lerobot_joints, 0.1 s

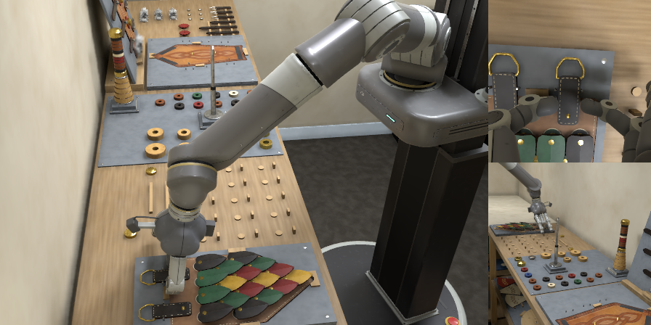R joints -41 63 -34 79 23 46 90, 721 190 23, 18 -8 -98, -23 -97 4, 29, tips 0 -27 158, 30 114 166, 0 25 160, -30 114 164. Torso joints 829. Base. Camera 864 953 861, -30 -75 -59, -93 36 2
{"j1.pos": -40.5, "j2.pos": 63.0, "j3.pos": -34.3, "j4.pos": 79.1, "j5.pos": 22.7, "j6.pos": 46.2, "j7.pos": 89.7, "grip.pos": 19, "thumb_x.pos": 0.0, "thumb_y.pos": -27.3, "thumb_z.pos": 157.7, "index_x.pos": 30.3, "index_y.pos": 114.1, "index_z.pos": 165.7, "middle_x.pos": 0.0, "middle_y.pos": 25.0, "middle_z.pos": 160.3, "ring_x.pos": -30.3, "ring_y.pos": 114.1, "ring_z.pos": 164.4, "t1.pos": 829.0, "forward.pos": 0.0, "left.pos": 0.0, "turn_left.pos": 0.0}

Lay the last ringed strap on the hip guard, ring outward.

{"j1.pos": -40.5, "j2.pos": 63.1, "j3.pos": -34.3, "j4.pos": 79.0, "j5.pos": 22.7, "j6.pos": 46.3, "j7.pos": 89.8, "grip.pos": 21, "thumb_x.pos": 0.0, "thumb_y.pos": -30.7, "thumb_z.pos": 158.6, "index_x.pos": 30.3, "index_y.pos": 114.8, "index_z.pos": 166.1, "middle_x.pos": 0.0, "middle_y.pos": 25.5, "middle_z.pos": 160.2, "ring_x.pos": -30.3, "ring_y.pos": 114.2, "ring_z.pos": 164.4, "t1.pos": 829.0, "forward.pos": 0.0, "left.pos": 0.0, "turn_left.pos": 0.0}
